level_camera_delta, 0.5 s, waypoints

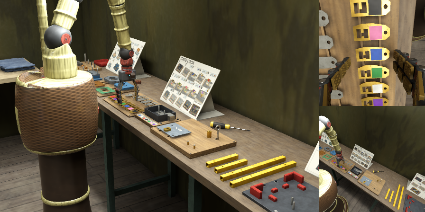R -190 753 2277, 0 100 -1, -87 0 -50, 93. Base. Camera 801, 0 33 94, 100 1 0

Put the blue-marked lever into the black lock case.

R501527496501500500500 B500500500
